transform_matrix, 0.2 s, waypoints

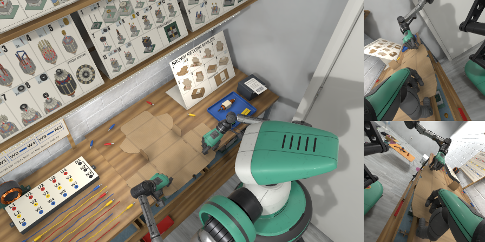R 422 -154 4, 3 14 -99, 11 98 14, 18, tips 17 23 107, 17 69 108, 6 44 74, -10 41 66, -21 39 60. L 422 157 4, 2 -13 -99, -11 99 -14, 19, tips 17 -23 108, 17 -69 108, 6 -43 74, -10 -40 66, -21 -39 60. Base. Camera -110 576 1410, 44 -43 -79, -69 -73 1
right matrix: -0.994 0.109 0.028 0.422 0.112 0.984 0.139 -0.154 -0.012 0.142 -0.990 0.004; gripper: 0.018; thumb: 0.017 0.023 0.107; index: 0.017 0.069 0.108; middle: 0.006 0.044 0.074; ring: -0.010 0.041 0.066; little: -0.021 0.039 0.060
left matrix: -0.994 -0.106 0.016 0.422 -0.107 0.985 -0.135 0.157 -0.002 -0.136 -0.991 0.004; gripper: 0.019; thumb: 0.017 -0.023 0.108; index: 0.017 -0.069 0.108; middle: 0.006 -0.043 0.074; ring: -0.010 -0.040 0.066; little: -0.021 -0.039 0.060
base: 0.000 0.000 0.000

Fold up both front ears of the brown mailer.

right matrix: -0.994 0.110 0.028 0.422 0.113 0.983 0.142 -0.141 -0.012 0.144 -0.989 0.032; gripper: 0.003; thumb: 0.017 0.029 0.105; index: 0.017 0.068 0.108; ring: -0.010 0.040 0.066; little: -0.022 0.039 0.060
left matrix: -0.994 -0.106 0.017 0.421 -0.107 0.985 -0.139 0.144 -0.002 -0.140 -0.990 0.032; gripper: 0.004; thumb: 0.018 -0.029 0.106; middle: 0.006 -0.044 0.074; little: -0.022 -0.039 0.060
base: 0.000 0.000 0.001
